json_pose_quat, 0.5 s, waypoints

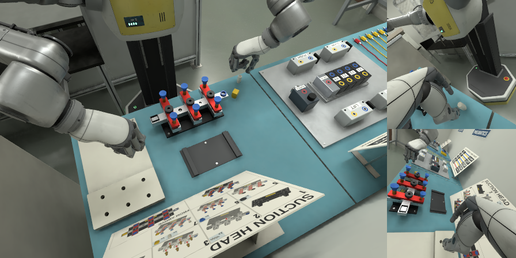R 642 -121 167, -1 0 -100, 34 94 0, 27, tips 14 21 134, 16 80 135, 7 47 80, -11 44 71. L 376 298 71, 0 0 -100, 33 95 0, 21, tips 14 -25 134, 17 -76 135, 6 -47 80, -11 -43 71. Base. Camera 911 -21 642, -50 13 -86, 25 97 0
{"right": {"position": [0.642, -0.121, 0.167], "rotation": [0.007, -0.172, -0.985, 0.000], "gripper": 0.027, "thumb": [0.014, 0.021, 0.134], "index": [0.016, 0.080, 0.135], "middle": [0.007, 0.047, 0.080], "ring": [-0.011, 0.044, 0.071]}, "left": {"position": [0.376, 0.298, 0.071], "rotation": [0.001, 0.166, 0.986, 0.001], "gripper": 0.021, "thumb": [0.014, -0.025, 0.134], "index": [0.017, -0.076, 0.135], "middle": [0.006, -0.047, 0.080], "ring": [-0.011, -0.043, 0.071]}, "base": [0.000, 0.000, 0.000]}

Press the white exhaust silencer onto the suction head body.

{"right": {"position": [0.666, -0.135, 0.153], "rotation": [0.002, -0.171, -0.985, 0.001], "thumb": [0.013, 0.021, 0.134], "middle": [0.006, 0.047, 0.080], "ring": [-0.011, 0.044, 0.072]}, "left": {"position": [0.374, 0.298, 0.061], "rotation": [0.001, 0.172, 0.985, 0.000], "gripper": 0.022, "thumb": [0.014, -0.024, 0.134], "index": [0.016, -0.077, 0.135]}}
